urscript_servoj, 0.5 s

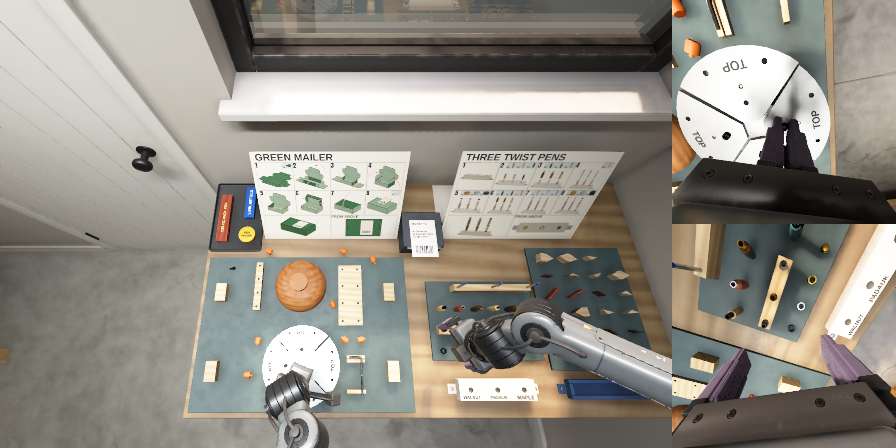R joints 20 66 -71 119 -55 -42 3, 219 -299 990, 0 0 -100, -86 -51 0, 94. L joints -39 -2 -36 109 62 -64 38, 127 91 937, 0 0 -100, -93 36 0, 9. Torso joints 785. Base. Head 0 69. Camera 216 0 1812, 36 0 -93, 0 -100 0
servoj([0.3486, 1.1562, -1.2354, 2.0813, -0.9575, -0.7358, 0.0570]) # right
rq_move(0) # right
servoj([-0.6746, -0.0399, -0.6227, 1.8972, 1.0746, -1.1099, 0.6678]) # left
rq_move(231) # left
set_torso([0.785])
set_base([0.000, 0.000, 0.0000])
set_head([0.0009, 1.1998])

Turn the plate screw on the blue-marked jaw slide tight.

servoj([-0.6106, 0.0882, -0.7316, 1.8986, 1.0616, -1.1811, 0.4382]) # left
rq_move(255) # left
